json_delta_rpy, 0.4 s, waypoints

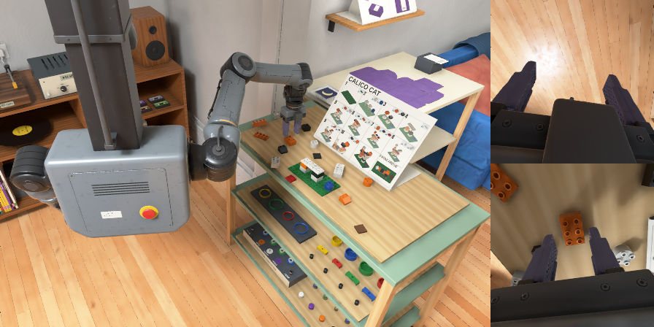R 501 -576 848, 0 0 -100, 35 -94 0, 45. L 534 176 602, 0 0 -100, 0 -100 0, 94. Base. Camera -819 -205 1755, 77 -11 -62, -12 -99 2

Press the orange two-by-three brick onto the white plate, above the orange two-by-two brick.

{"right": {"position": {"x": 0.0, "y": -0.9, "z": -16.8}, "rotation": {"roll": 0.0, "pitch": 0.0, "yaw": -0.5}}, "left": {"position": {"x": -0.1, "y": -0.2, "z": 0.0}}, "base": {"forward": 0.0, "left": -0.1, "turn_left": 0.0}}
